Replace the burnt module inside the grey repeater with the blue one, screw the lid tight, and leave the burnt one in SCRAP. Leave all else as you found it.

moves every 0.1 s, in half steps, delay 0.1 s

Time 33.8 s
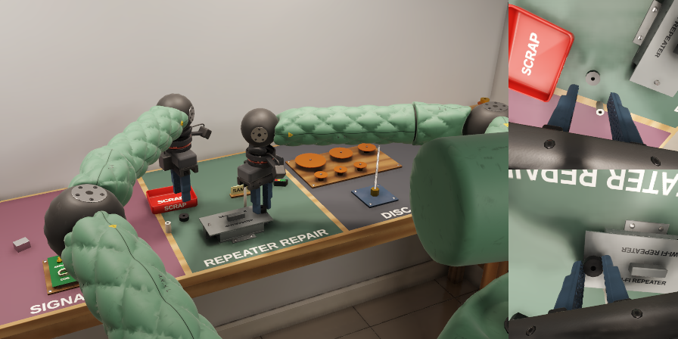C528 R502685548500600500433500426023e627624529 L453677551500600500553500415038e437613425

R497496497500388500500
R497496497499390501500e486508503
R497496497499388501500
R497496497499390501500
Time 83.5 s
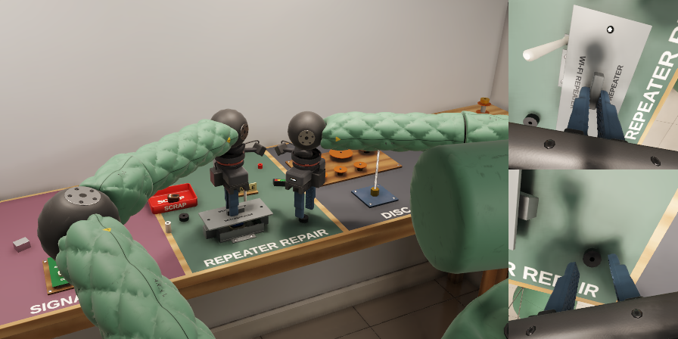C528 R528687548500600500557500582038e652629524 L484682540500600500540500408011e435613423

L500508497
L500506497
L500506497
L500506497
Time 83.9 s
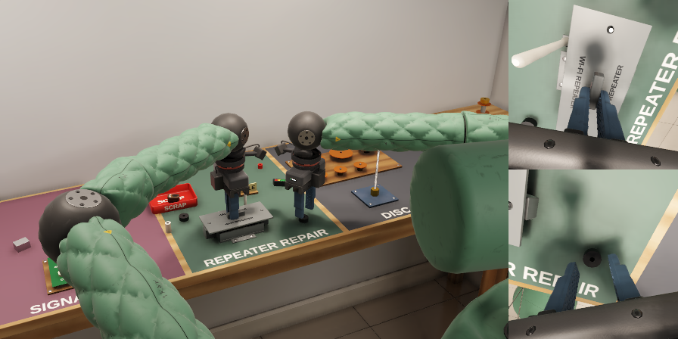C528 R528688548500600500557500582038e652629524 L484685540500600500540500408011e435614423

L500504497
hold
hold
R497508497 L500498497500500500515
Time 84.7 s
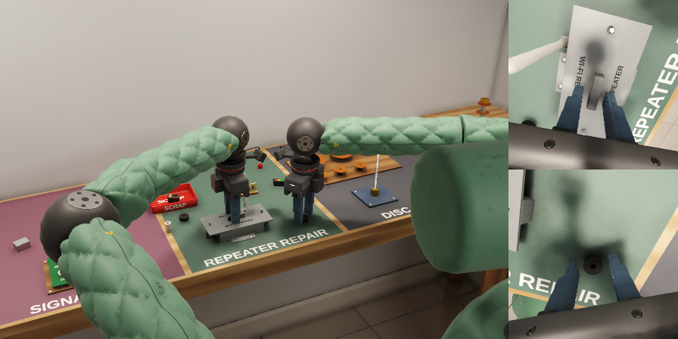C528 R527692549500600500557500582038e651631524 L484686541500600500540500408026e436615423

hold
hold
R500496497500500500462
hold
R500496497
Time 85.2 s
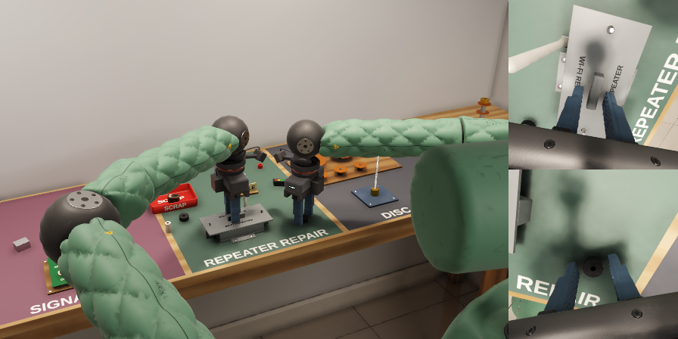C528 R527693548500600500557500582038e651631524 L484686540500600500540500408026e436615423

hold
hold
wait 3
R500478497 L497478497500498500512e514496512
R497458497500498500500 L492460500
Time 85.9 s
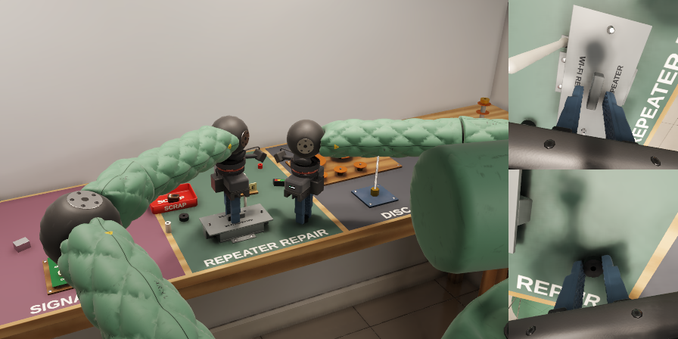C528 R527693548500600500557500582023e651631524 L484686540500600500540500408026e436615423

R486438497501490499500 L463458511500494500500
R468434498501484499500 L430474520500490500500
R436444498500480500500 L410486528501490499500
R412464496500476500500 L403500532501490499500
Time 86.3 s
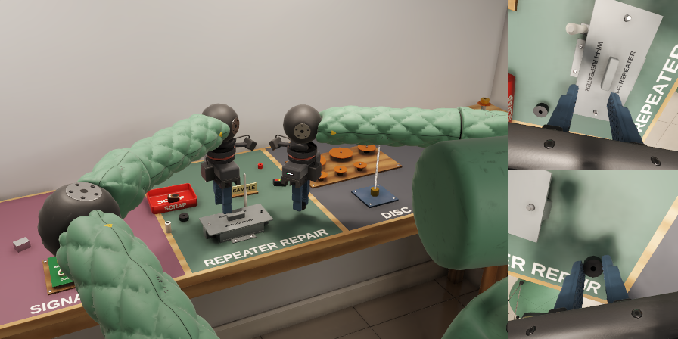C528 R524682548500600500552500585023e648627525 L476679543500600500544500410038e436612423

R407486496501476499500 L405516531500488500500
R414502497500478500500e411500517 L418526527501488501500
R442516498500484500500 L447530518501492501500
R472520497501492501500 L477530505501496501500
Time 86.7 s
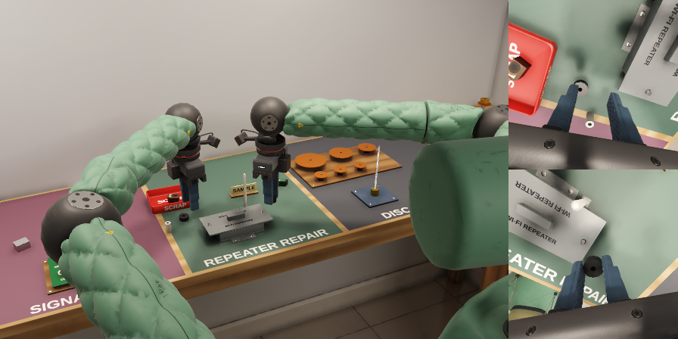C528 R505679548501600500536500593023e630625529 L456683550501600500551499414038e436616424

R490514496501496501500 L494516500501498501500
L500502497
hold
R500498497
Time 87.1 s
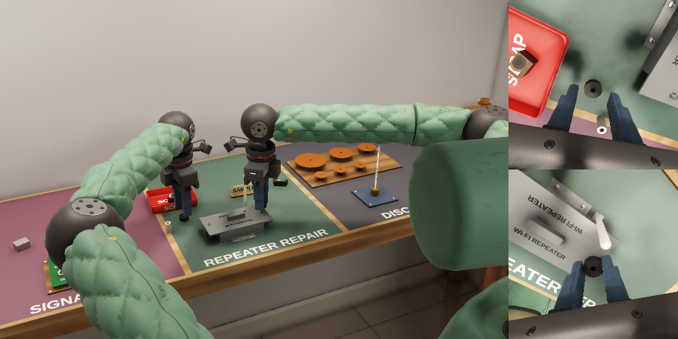C528 R501682548500600500532500595023e627626529 L453687551500600500553500415038e437619425

hold
R500502497
R500506497
R500506497
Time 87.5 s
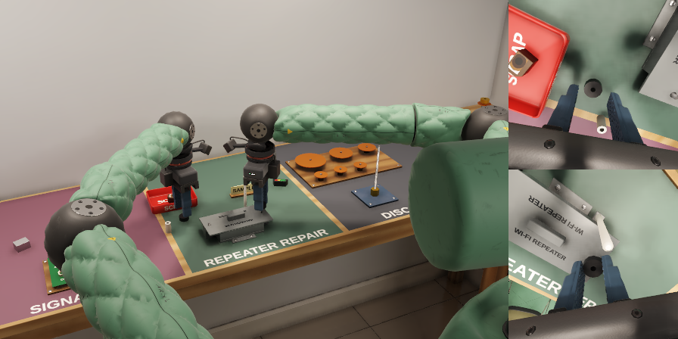C528 R501682548500600500532500595023e626627529 L453687551500600500553500415038e436619425

R500504497
R500504497
R500504497
hold
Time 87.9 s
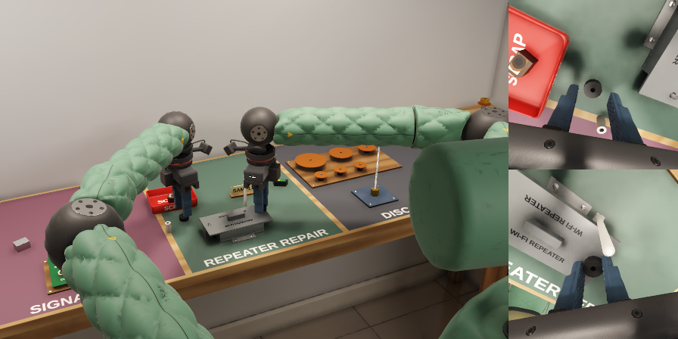C528 R501684548501600500533500595023e626627529 L453687551500600500553500415038e437619425

hold
R500500497500546500500 L499510499
R500500497500592500500 L499522499
R500500497500612500500e490502501 L500526497
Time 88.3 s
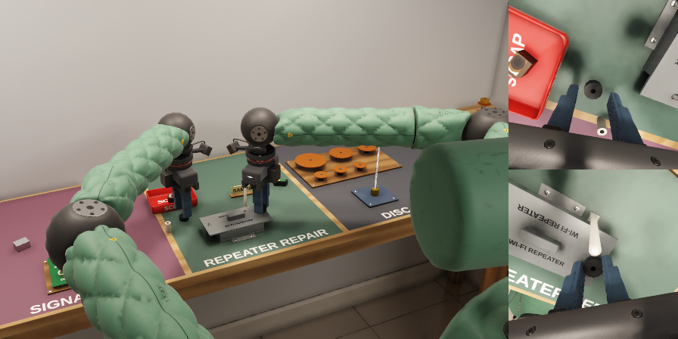C528 R501684548500600500554500584023e626628529 L453689551500600500553500415038e437620425

R500500497500610500500 L500518497500500500462
R500500497500612500500 L500510497
R500500497500612500500
R500500497501610499500e490502501
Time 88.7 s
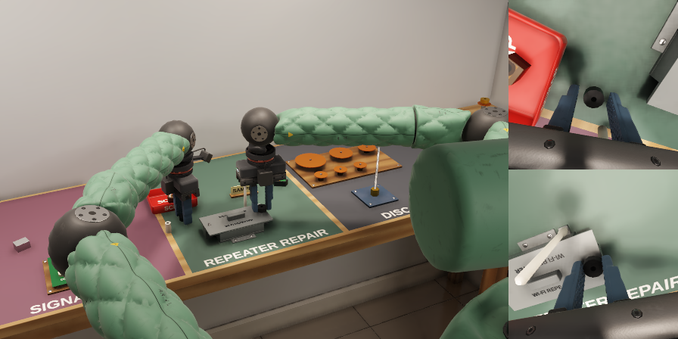C528 R501684548500600500598500518023e627627529 L453693552500600500553500415026e437623425

R500500497501612499500
R499500496501612499500
R499500496501610499500
R499500496500610500500e486504503
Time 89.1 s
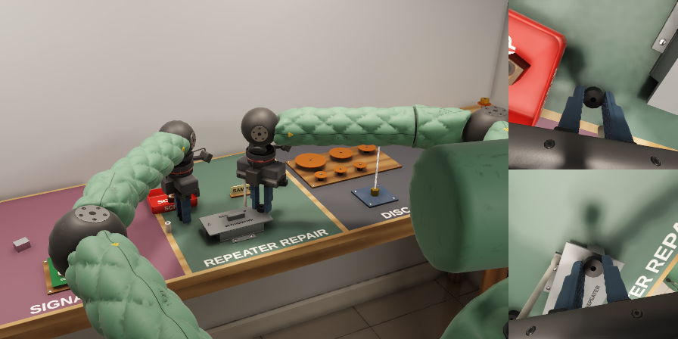C528 R502685548500600500579500439023e627627529 L453693552500600500553500415024e437623425

R499500496500610500500
R500500497500614500500
R499500499500612500500e490506501
R497500497501612499500
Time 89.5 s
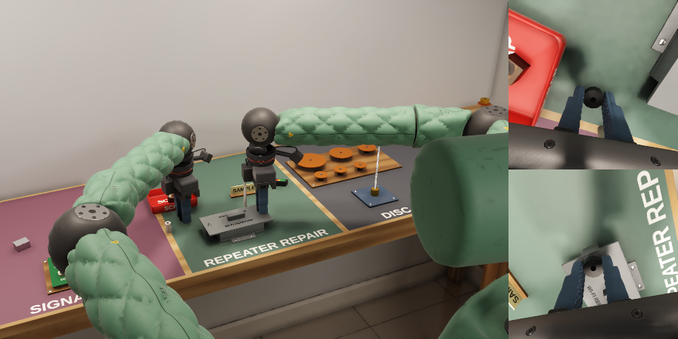C528 R502685548500600500510500400023e627626529 L453693551500600500553500415024e437622425

R497500497501612499500
R497500497500610500500e490504501
R499500499501612501500
R499500499503612500500
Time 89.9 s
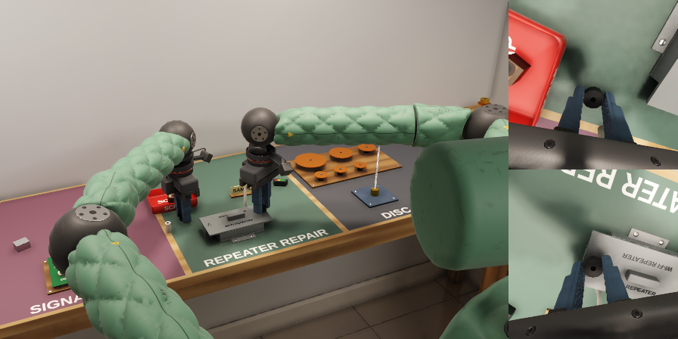C528 R502685548500600500433500426023e626626529 L453693552500600500553500415024e437622425

R499500499500612500500
R499500499501614501500e490502501
R499500499503614500500
R499500499501612499500
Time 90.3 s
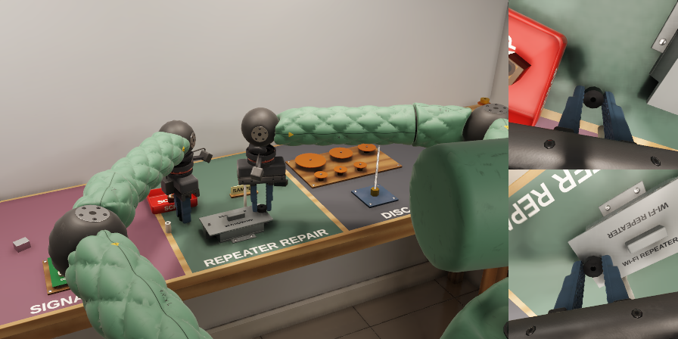C528 R501685548500600500400500499023e627625529 L453693552500600500553500415024e437623425

R499500499500612500500
R499500499500610500500e486504503
R499500499501610499500
R499498499500614500500
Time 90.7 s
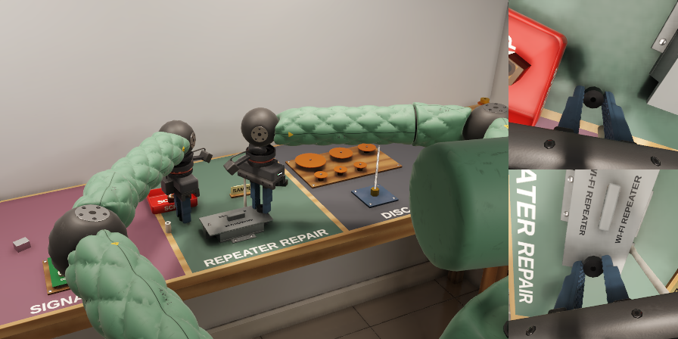C528 R501685548500600500432500573023e627625529 L453693552500600500553500415024e437623425

R499498499500606500500e487500501
R500498497500564500500
hold
R500498497500504500500
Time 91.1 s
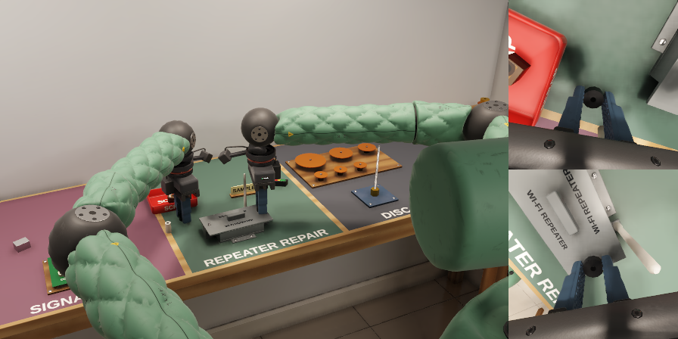C528 R501685548500600500485500599023e627624529 L453693552500600500553500415024e437623425

hold
R500498497500500500510 L500492497
L500478497
R500498497500492500500 L500462497
R500496497500454500500 L501442496
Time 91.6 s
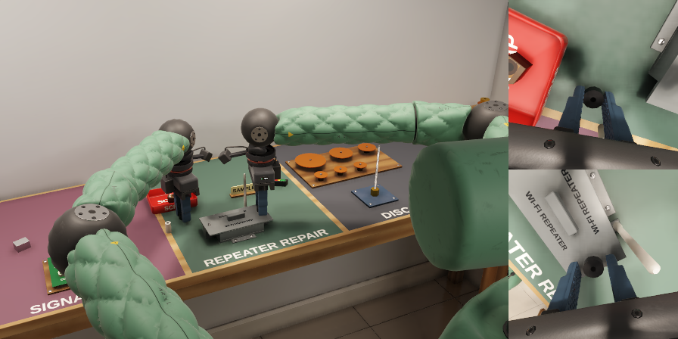C528 R501685548500600500486500599033e627624529 L453692552500600500553500415024e437622425

R500494497500412500500 L501430496
R500496497500394500500 L500438497
R500498497500390500500e486510503 L500456497
R499498499500388500500 L500478497
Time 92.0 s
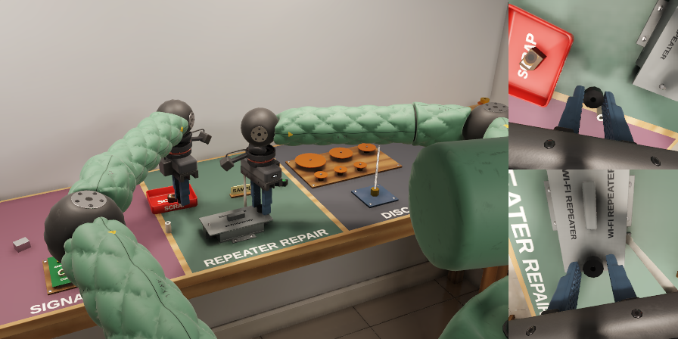C528 R501685548500600500437500578033e627625529 L453679552500600500553500415024e437615425

R499496499501390501500
R500496497501390501500e493508501
R500494497500388500500
R500494497500390500500
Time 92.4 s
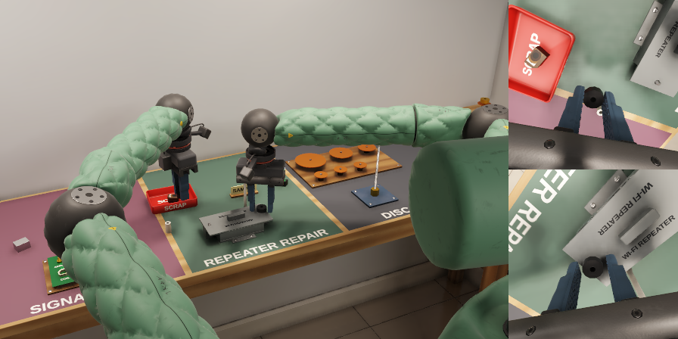C528 R501685548500600500400500505033e627625529 L453677552500600500553500415024e437614425

R500498497500388500500e486510503
R501496499500390500500
R500496497500388500500
R500498497500390500500e490506501
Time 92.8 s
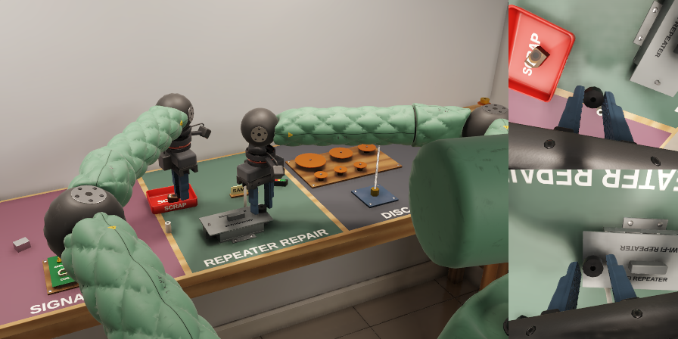C528 R501685548500600500429500429033e627626529 L453677552500600500553500415024e437614425

R500496497500390500500
R500494497500388500500
R500496497500390500500
R500496497500390500500e490506501
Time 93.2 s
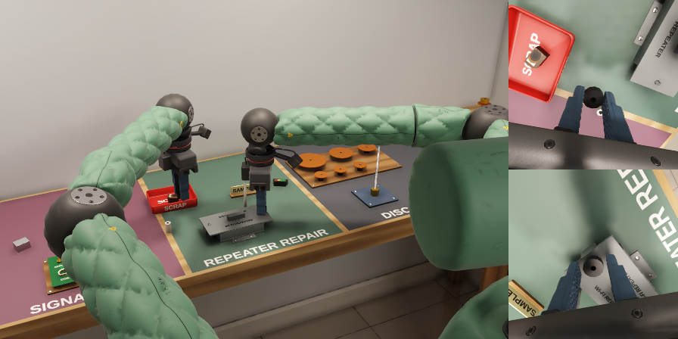C528 R501685548500600500505500400033e627626529 L453677552500600500553500415024e437614425

R500496497500390500500
R499496499500388500500
R500496497500388500500
R500496497500388500500e486506503
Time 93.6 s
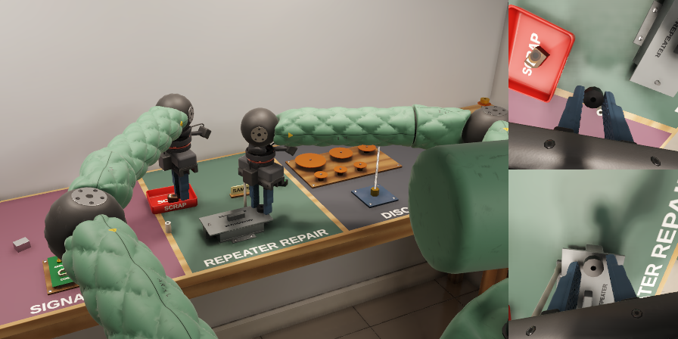C528 R501685548500600500577500436033e627627529 L453677552500600500553500415024e437614425

R500496497500396500500
R500496497500436500500
R500498497500478500500
hold
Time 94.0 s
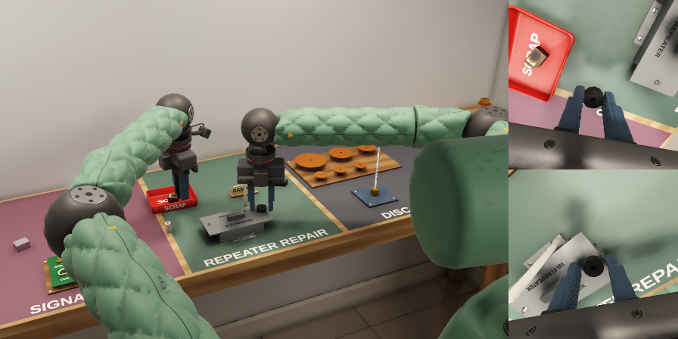C528 R501685548500600500600500500033e627627529 L453677552500600500553500415024e437614425

R500496497500500500467
hold
hold
hold
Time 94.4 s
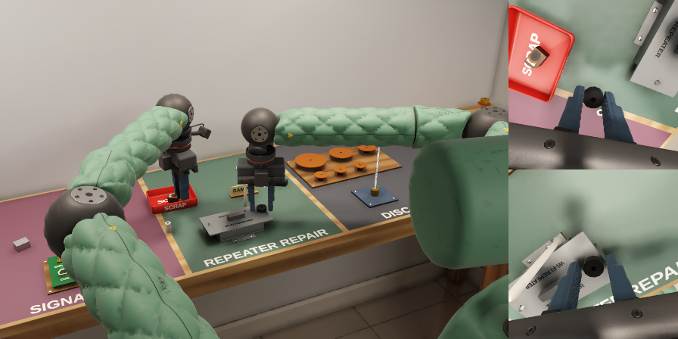C528 R501685548500600500600500502024e627627529 L453677552500600500553500415024e437614425

R500496497500508500500
R500496497500548500500
R500496497500588500500
R500496497500608500500e490502501
